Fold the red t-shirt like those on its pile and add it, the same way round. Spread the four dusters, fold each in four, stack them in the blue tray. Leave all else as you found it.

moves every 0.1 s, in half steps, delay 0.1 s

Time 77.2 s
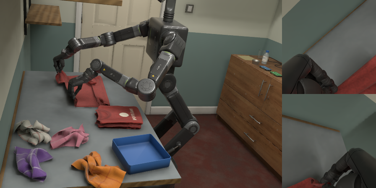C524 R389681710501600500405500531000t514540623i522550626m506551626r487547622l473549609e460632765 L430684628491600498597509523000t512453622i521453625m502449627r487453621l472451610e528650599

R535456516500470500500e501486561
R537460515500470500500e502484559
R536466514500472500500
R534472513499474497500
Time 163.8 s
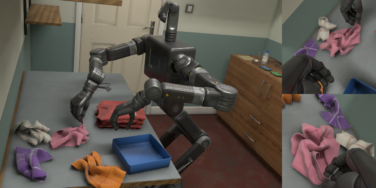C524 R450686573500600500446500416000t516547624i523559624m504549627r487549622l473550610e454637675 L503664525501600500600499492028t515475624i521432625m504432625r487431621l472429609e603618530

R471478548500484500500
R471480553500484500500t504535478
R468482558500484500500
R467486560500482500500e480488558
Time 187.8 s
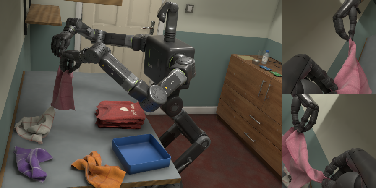C524 R411625626489590458477457413000t517547623i523559624m504548626r487549622l473550610e447623735 L430626579465590527572544447000t516465624i522451625m505453625r487453622l472451609e527633544

B495451457
B495450456
B495455460
B496464468
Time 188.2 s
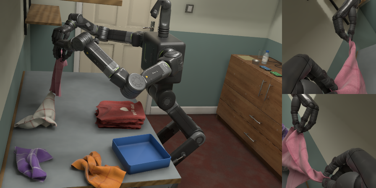C524 R400626665485590459467456417000t518549623i523561625m504546626r487549622l473550610e450623762 L415625617468590529565543438000t516465624i522451625m505453625r487453622l472451609e510633563

R508496486 B498478480
hold
hold
hold
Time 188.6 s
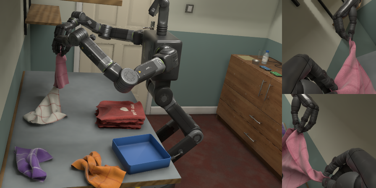C524 R399625678482590460463456418000t518550622i523561625m504546626r487549622l473550610e453623777 L411625629470590531562543435000t516465624i522451625m505453625r487453622l472451609e501633575

hold
hold
hold
hold
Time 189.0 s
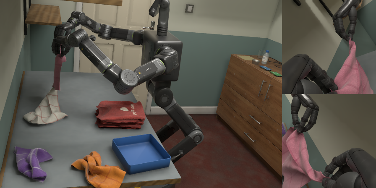C524 R398625679482590460463456418000t518550622i523561625m504546626r487549622l473550610e453623778 L410625630470590531562543435000t516465624i522451625m505453625r487453622l472451609e501633576

hold
hold
hold
hold
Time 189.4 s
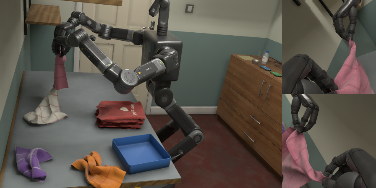C524 R398625678482590460463456418000t518550622i523561625m504546626r487549622l473550610e453623778 L410625629470590531562544435000t516465624i522451625m505453625r487453622l472451609e501633576

hold
hold
hold
hold
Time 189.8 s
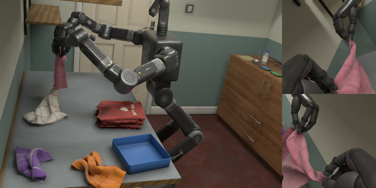C524 R398625678482590460463456418000t518550622i523561625m504546626r487549622l473550610e453623778 L410625629470590531562543435000t516465624i522451625m505453625r487453622l472451609e501633576

hold
hold
hold
hold
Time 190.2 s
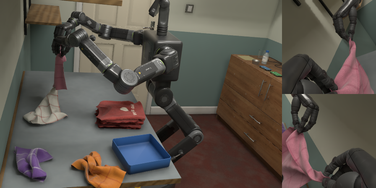C524 R398625678482590460463456418000t518550622i523561625m504546626r487549622l473550610e453623778 L410625629470590531562543435000t516465624i522451625m505453625r487453622l472451609e501633576

hold
hold
hold
hold
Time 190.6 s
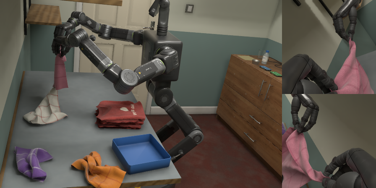C524 R398625678482590460463456418000t518550622i523561625m504546626r487549622l473550610e453623778 L410625629470590531562543435000t516465624i522451625m505453625r487453622l472451609e501633576

hold
hold
hold
hold
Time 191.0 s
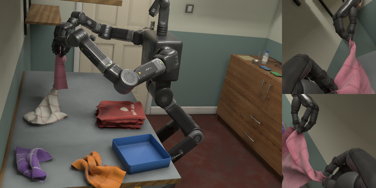C524 R398625678482590460463456418000t518550622i523561625m504546626r487549622l473550610e453623778 L410625629470590531562543435000t516465624i522451625m505453625r487453622l472451609e501633576

hold
hold
hold
hold
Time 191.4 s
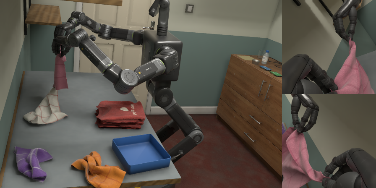C524 R398625678482590460463456418000t518550622i523561625m504546626r487549622l473550610e453623778 L410625629470590531562543435000t516465624i522451625m505453625r487453622l472451609e501633576

hold
hold
hold
hold
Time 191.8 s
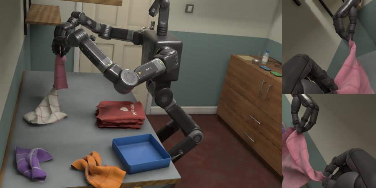C524 R398625678482590460463456418000t518550622i523561625m504546626r487549622l473550610e453623778 L410625629470590531562543435000t516465624i522451625m505453625r487453622l472451609e501633576

hold
hold
hold
R493500500503504499500 L491504499497504498500
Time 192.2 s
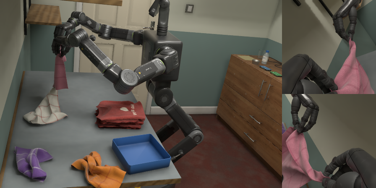C524 R398625678482590460463456418000t518550622i523561625m504546626r487549622l473550610e453623778 L410625629470590531562543435000t516465624i522451625m505453625r487453622l472451609e501633576

R484504500504508498500 L482512499491508495500
R478506498505512496500 L478518501491512492500
R477508500506514497500 L478522501489512491500
R483512501506514497500 L478524501489514491500
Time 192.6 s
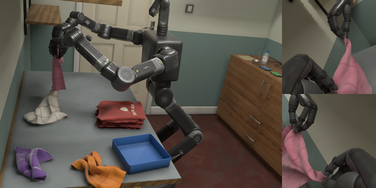C524 R394627678482592465456460419000t518550622i523561625m504546625r487549622l473550610e452622776 L406629629476593528559536428000t516465624i522451625m505453625r487453622l472451609e495630580

R486516504508514495500 L480526502486514492500
R488518505508516495500 L484528504486516492500
R488522505509516496500 L485532505485516491500
R492526505509518496500 L490536506484516488500
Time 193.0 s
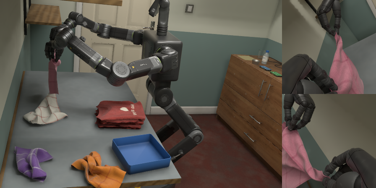C524 R391631679482594472446466423000t518550622i523562625m504545625r487549622l473550610e451621774 L402636629485597521553525419000t516465624i522451625m505452625r487453622l472451609e489627587

R494530506510518494500 L491538507484516488500
R499534509511518493500 L497542510485516491500
R505538512511516493500 L501546510488516493500
R514548515512516491500 L511552513490514494500
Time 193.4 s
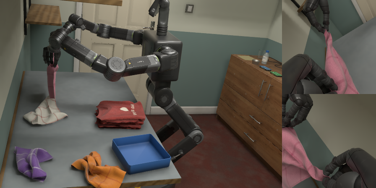C524 R390639681483597481436475428000t518551622i523562625m504545625r487549622l473550610e451621773 L401645631494599512545513411000t516465624i522451625m505452625r487453622l472451609e484625593

R524554519511516490500 L519556516489512496500
R534558520511516490500e507508516 L525554517490512497500
R539554521511514490500t502529481 L529550517493510496500
R542550520510512492500 L533544515495508497500
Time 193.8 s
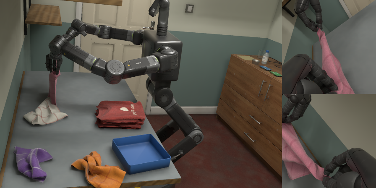C524 R396651686489599490427485434000t518552622i524563625m505544624r487549622l473550610e452623777 L406656634498600506537506407000t516464623i522451625m505452625r487453622l472451609e485631594

R544546517506508494500 L537542512497506498500
R549542515505506496500m501492495 L541538513497504498500e523528477
R553542517505506496500i496478491 L546536513497504498500e525526473
R555540516502506497500 L547532514497504501500e527526474
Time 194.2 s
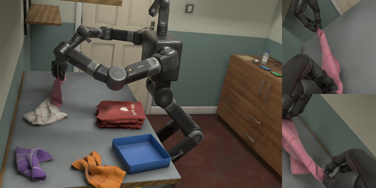C524 R406660689492599494423490437000t518554621i523565626m504542623r487549622l473550610e455626781 L413665637499600503534503406000t516464623i522451625m505452626r487453622l472451609e490637589

R555540516502506497500 L548532512498504499500
R556536515502506497500i499476491 L549530511498504499500
R556536515505506496500 L549532511497504498500
R555534514505504496500 L547530511
